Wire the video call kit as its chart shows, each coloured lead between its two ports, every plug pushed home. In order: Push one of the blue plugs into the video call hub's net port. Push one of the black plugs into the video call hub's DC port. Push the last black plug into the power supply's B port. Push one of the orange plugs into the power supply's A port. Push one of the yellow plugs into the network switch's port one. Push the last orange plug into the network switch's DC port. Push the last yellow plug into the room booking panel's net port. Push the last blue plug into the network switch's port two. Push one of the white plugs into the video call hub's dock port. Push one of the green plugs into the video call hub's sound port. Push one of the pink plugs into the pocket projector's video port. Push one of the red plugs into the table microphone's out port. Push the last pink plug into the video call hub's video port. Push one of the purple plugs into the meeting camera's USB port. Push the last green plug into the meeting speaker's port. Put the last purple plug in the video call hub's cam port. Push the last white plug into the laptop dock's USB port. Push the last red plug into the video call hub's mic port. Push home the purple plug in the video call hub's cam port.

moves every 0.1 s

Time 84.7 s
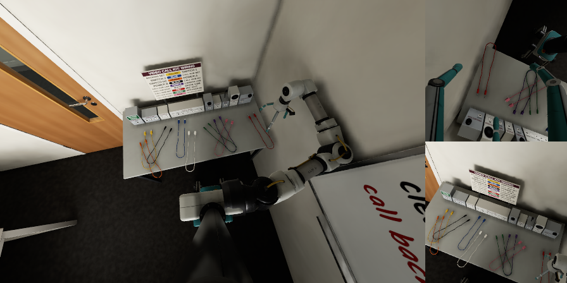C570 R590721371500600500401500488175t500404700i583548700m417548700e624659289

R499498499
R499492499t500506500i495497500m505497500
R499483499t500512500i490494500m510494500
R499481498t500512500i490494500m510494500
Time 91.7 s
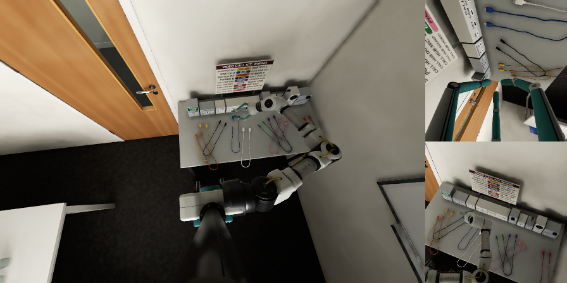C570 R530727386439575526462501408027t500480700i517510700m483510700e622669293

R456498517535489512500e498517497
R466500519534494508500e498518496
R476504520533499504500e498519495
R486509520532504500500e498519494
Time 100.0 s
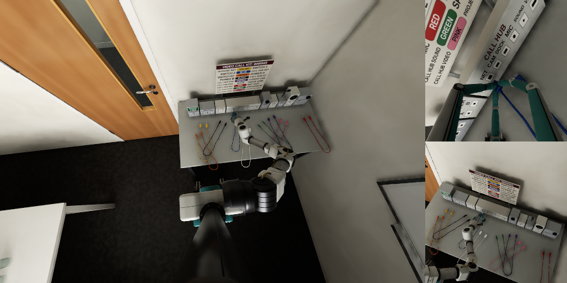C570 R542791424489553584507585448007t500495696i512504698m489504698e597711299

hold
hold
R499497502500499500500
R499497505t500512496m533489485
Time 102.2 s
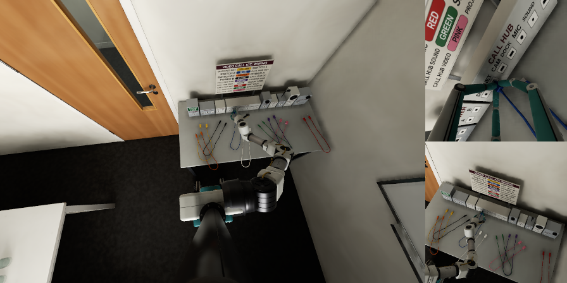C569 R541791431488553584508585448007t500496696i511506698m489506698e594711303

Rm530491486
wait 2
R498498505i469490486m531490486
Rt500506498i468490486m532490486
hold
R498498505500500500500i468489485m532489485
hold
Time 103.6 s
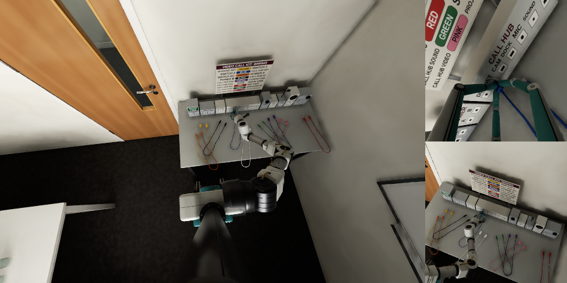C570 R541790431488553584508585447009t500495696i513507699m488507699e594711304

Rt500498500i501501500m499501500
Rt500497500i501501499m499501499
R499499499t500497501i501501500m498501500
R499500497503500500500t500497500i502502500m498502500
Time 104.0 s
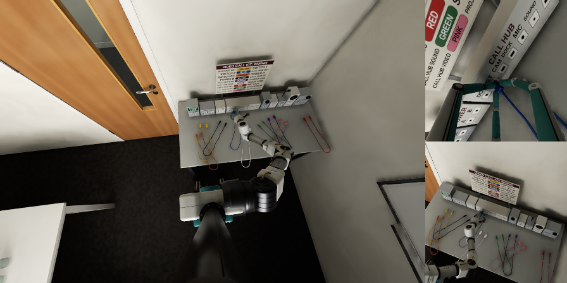C570 R541791431488553584508585447014t500492697i515508698m486508698e594711303

R499501494507501501500
R500503491510501502500t500498500i501501500m501500500e494523480
R501504489513501502500t500494502m500500501e493525477
R502504488514501502500t500493503i500500501e492523479
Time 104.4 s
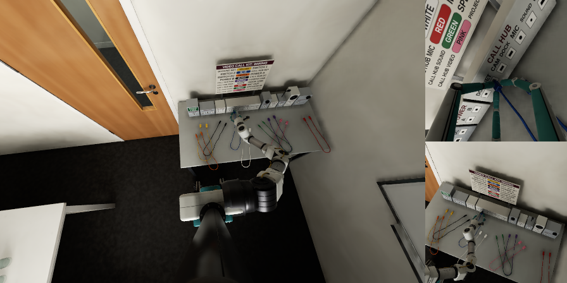C570 R541791429488543589506590457019t500488697i516509699m485509699e592716298

R501505488514501502500t500493502m499501501e491520483
R501505488513501502500t500496501m499500500e491515488
R500505489513500502500m499500500
R499504491511500501500
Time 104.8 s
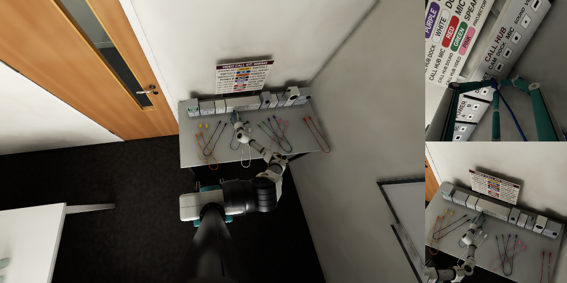C570 R542793426489529595503596471024t500482699i516509700m484509699e589723293

Rt500499500
R498499496
hold
R499498498501500500500
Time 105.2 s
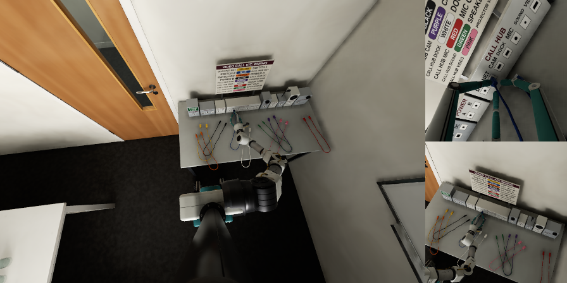C570 R542793425488525596503597475024t500481699i516509700m484509699e588723293

hold
hold
hold
Rt500501500i497499500m502499500
Rt500507500i496498500m507496500
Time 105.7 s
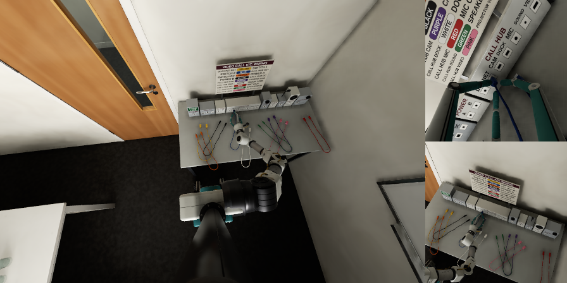C570 R542793425488524596503597476022t500482699i515509700m485509699e588723293

Rt500510500i496497500m504498500
Rt500504500i496497500m504498500
Rt500504500i496497500m504498500
R499498499t500501500i497499499m503498499
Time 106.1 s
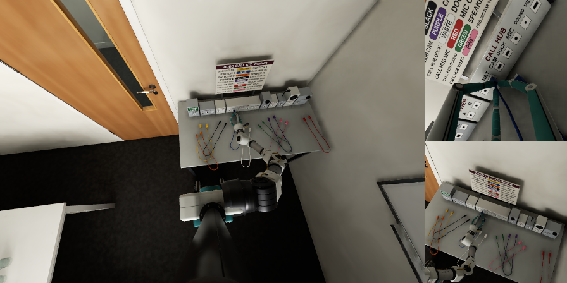C570 R542793425488524596503597476009t500489699i510505700m491505699e588723293

Rt500510497i489494495m511493495
Rt500511496i487493494m513493494
Rt500512495i487493494m514492494
Rt500512496i487493495
Ri486492495m515492494
Rt500513495i486491494m515491493
Ri485491493m516491493
Rm515491493
Ri486492494
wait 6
R499497501
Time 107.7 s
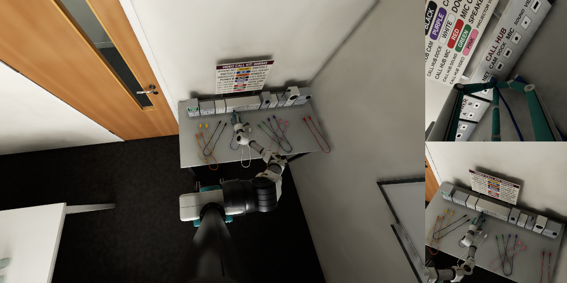C570 R542793425488524596503597476002t500492698i506503698m493503698e588723293

R499496502
R498495504
R498495506
R498495507
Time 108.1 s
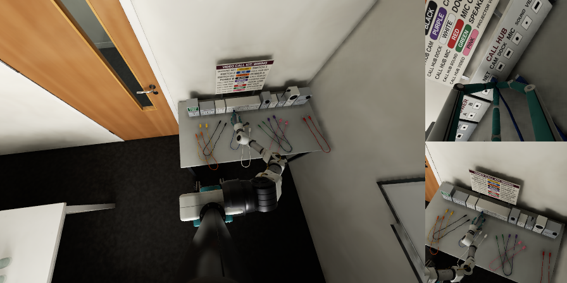C569 R542792426488524596503597476002t500493698i506504698m493504698e588723294

R498496509t500513496i485491494m516490493
R498496510t500513495i485490493m517490492
R498496511t500514495i484490493
R498496510
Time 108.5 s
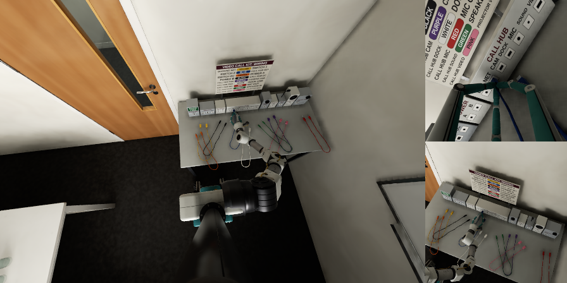C569 R541792428488524596503597476002t500493698i506505698m493505698e587723295

hold
Rt500514495i483489492m518488492
Rm519488492
Rt500515495
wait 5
R498496503t500512496i486490494m516490493
R499496500t500502499i496496498m505496498
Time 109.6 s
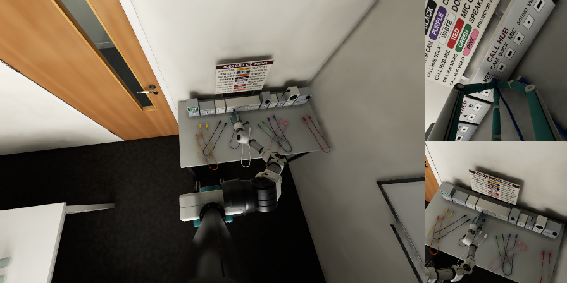C569 R541792428488524596503597476002t500493698i506505698m494505698e587723295

R499496499t500491501i507503501m494503501
R499496497t500487502i511505502m489505502
R499494495t500486502i513506502m488506502
R500493491t500494501i508504501m493504501
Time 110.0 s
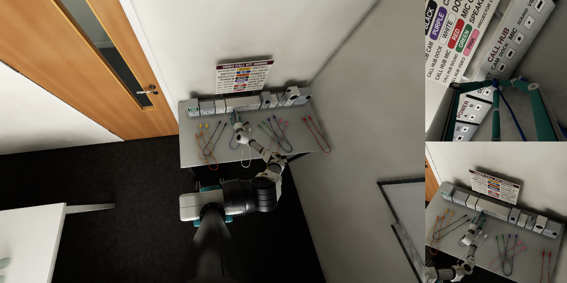C570 R541792427488524596503597476024t500481700i515509699m484509700e588723293

R501487487i502501500m498501500
R499483482
R488484472500501500500
R476488463499503500500
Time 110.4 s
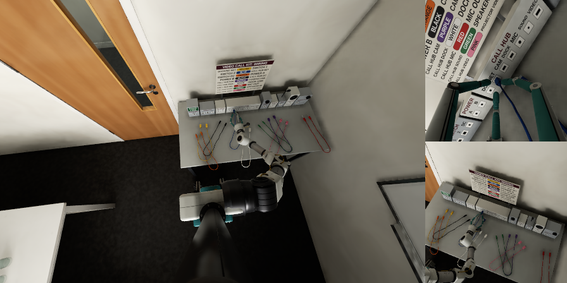C570 R541787421489525596503597476028t500480700i518510699m482510700e592723289

R466492458496509501500
R464493459493516501500e482524478
R465495462491520502500
R468497466489522501500
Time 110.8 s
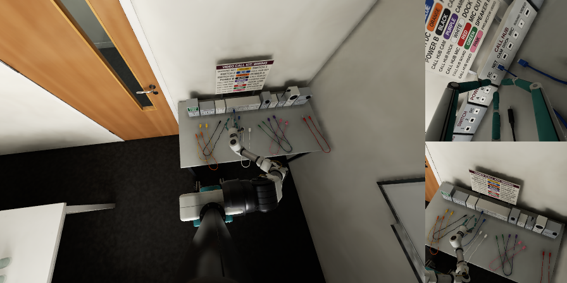C570 R532785410498529596498596471028t500480700i518510699m482510700e588730281

R471498468489523501500
R472497470489523501500
R470499468489523501500
R468501466489522501500
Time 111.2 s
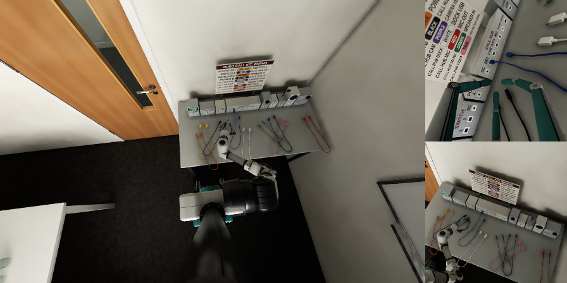C570 R524786399521541589488591460028t500480700i518510699m482510700e574739279

R468505465491518501500
R471508466494512501500
R478510472497507500500
R484510479
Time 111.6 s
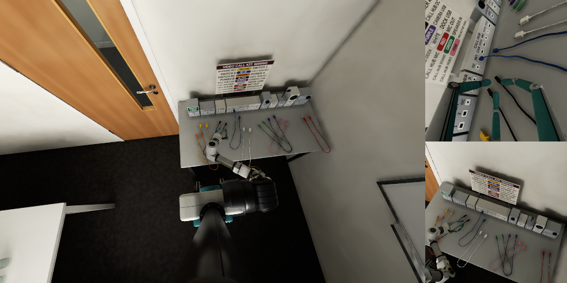C570 R515789386537550578478586455028t500480700i518510699m482510700e560744276

R491507488
hold
hold
hold
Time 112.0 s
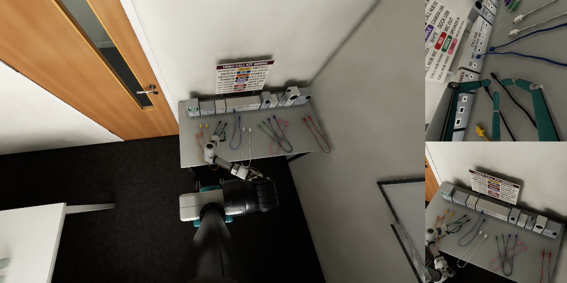C570 R513791384538550578478586455028t500480700i518510699m482510700e557745275

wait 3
R499499499
hold
hold
R504496511t500502499i498499499m503499499
R509494523t500507498i493496498m508496498
R514496536501501500500t500502500i499500500m502499500
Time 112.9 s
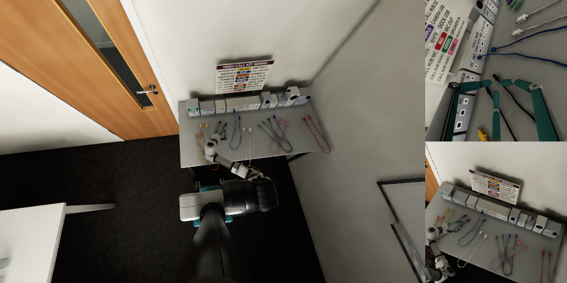C570 R515790388538550578478586455019t500484698i514508698m487508698e558745277

R516502539t500505499i495497499m505497498
R513511532t500497501i503502501m497502501
R509518520i502501501
R504520509t500497501
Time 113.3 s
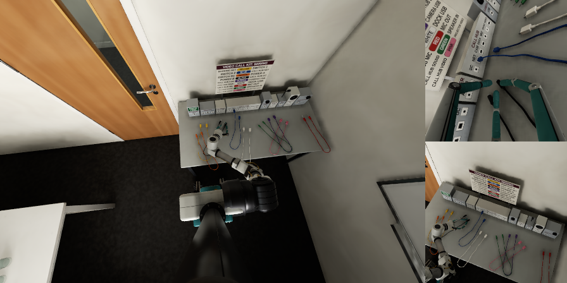C570 R519794398539550578478587456023t500482699i515509699m485509699e557743282

R502517503
R500510501
hold
hold
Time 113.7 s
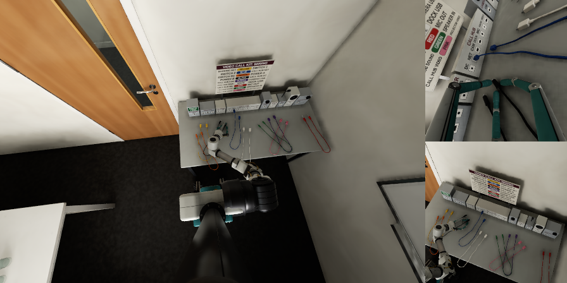C570 R520798399539550578478587456023t500482699i516509699m485509699e556743283

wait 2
Rm499500500
R499500500t500505500i496498500m504498500
R499501500
R499502500t500505500i496498500
R499503500t500505500i496498500m504498500
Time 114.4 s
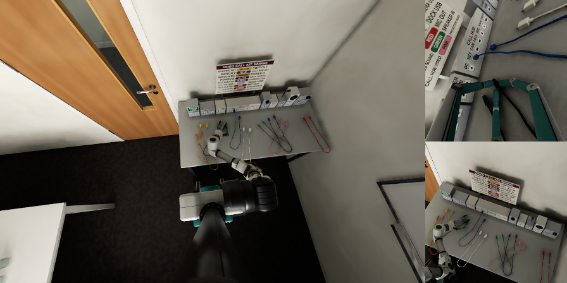C570 R519799399538550578478587456014t500487699i512506699m488506699e555743283

Ri496499500
Rt500502499i496500499m503499499
R500501499t500501499i497501499
Rt500502499i496500499m503500499
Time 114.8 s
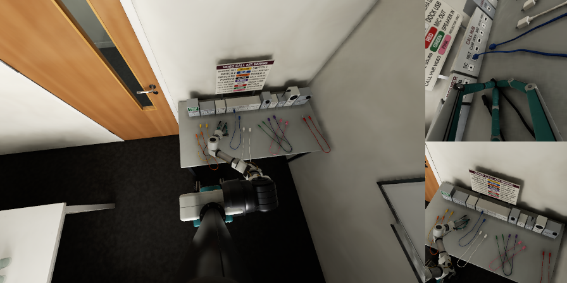C570 R519799400538550578478587456007t500490699i509503698m491503698e555743283

R500500499
hold
Rt500502500
hold
R500499499
R500493499m503500500
R500486499
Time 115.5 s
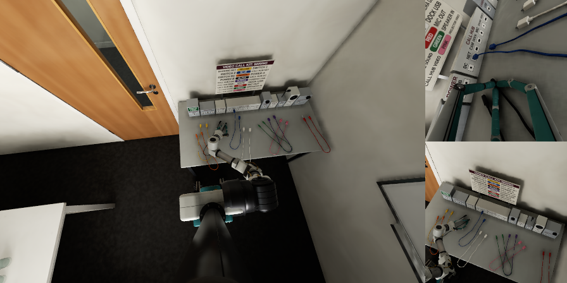C570 R519799399538550578478587455006t500491699i509504699m491504699e555743283

R499480499
R500476500
R503472502500497500500
R508468505501494499500
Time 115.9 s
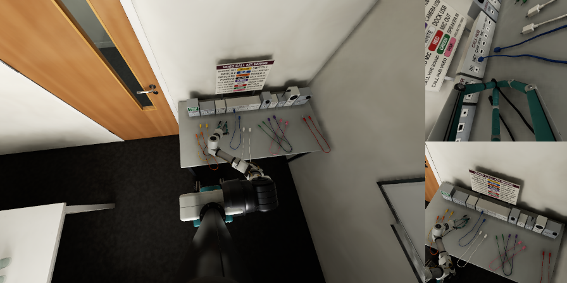C570 R520792400538550578478587455006t500492699i509504699m491504699e558742283

R514471508502488499500
R519477510503484499500
R522486511503480500500
R522492512503479500500
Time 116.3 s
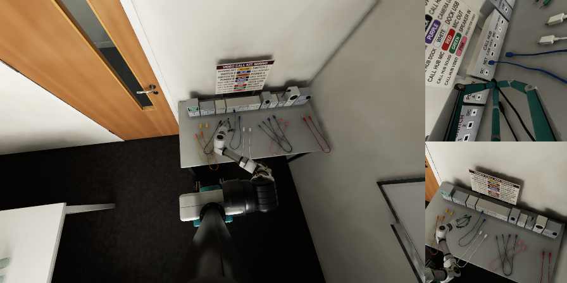C570 R524785403528548583484588454006t500492699i508504699m491504699e572738282

R521497513503478500500
R520501515503478499500
R519505519503478499500
R516509522502479499500
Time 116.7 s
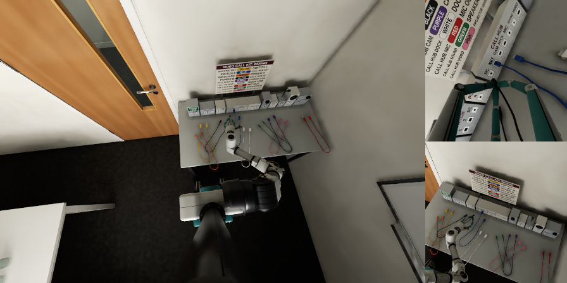C570 R530784409504545589498589455006t500492699i508504699m491504699e587730282

R512513525501483500500
R507515526501488500500
R502513523
R498510518500497500500
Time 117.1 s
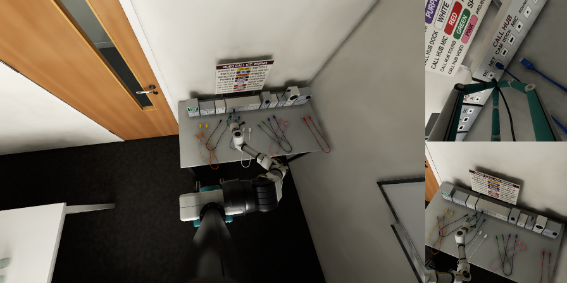C570 R532789418490544589505590457006t500492699i508504699m491504699e589727285

R498505510
R499501505
hold
hold
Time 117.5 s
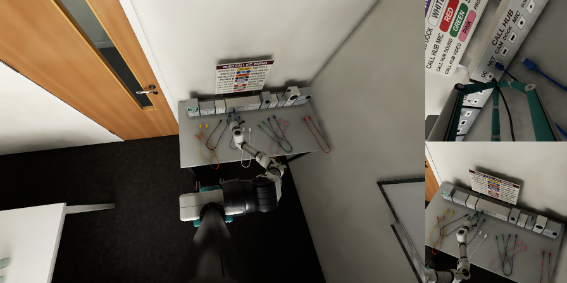C570 R532791421489544589505590456006t500492699i508504699m491504699e587728286

hold
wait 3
R501496502499496500500
R502493506498494500500
R503493507498494500500
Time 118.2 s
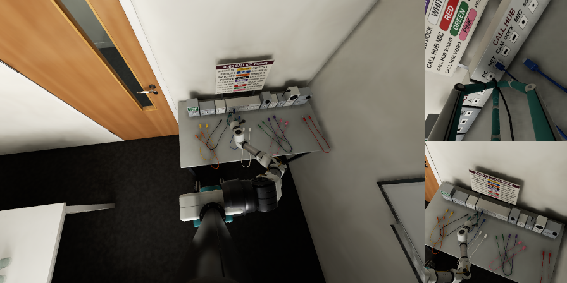C570 R532790421486545588507589456006t500492699i508504699m491504699e589726287

R500496506
R498499504
R497500504
R498500503
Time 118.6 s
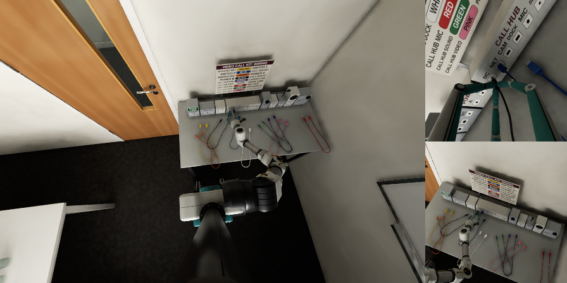C570 R532790423483546587508589455006t500492699i508504699m491504699e589725289

R498500503
R498498504
R498497504
R499497505
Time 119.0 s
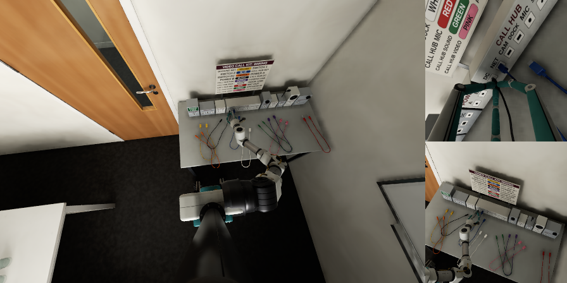C570 R531790425483546587508589455005t500492699i508504699m491504699e588725290

R499497505
hold
hold
hold
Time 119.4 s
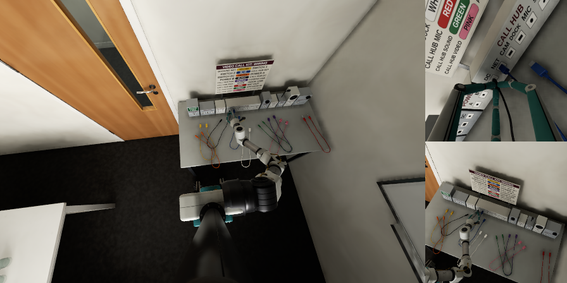C570 R531790426483546587508589455005t500492699i508505698m491505699e587725291

Rt500502499i496497499m505498498
Rt500505498i493495498m509496497
hold
Rt500503499
R499498502
R499498504
R499497505
